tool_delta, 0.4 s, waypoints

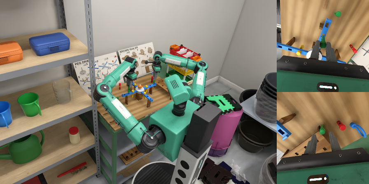R 225 1042 1647, 0 100 0, -18 -1 98, 34. L -3 973 1389, 0 100 1, -71 -1 70, 17. Base. Camera 1166, 4 60 80, 100 -7 0

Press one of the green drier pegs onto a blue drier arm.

R500500500 L501500517500500498483 B500500500
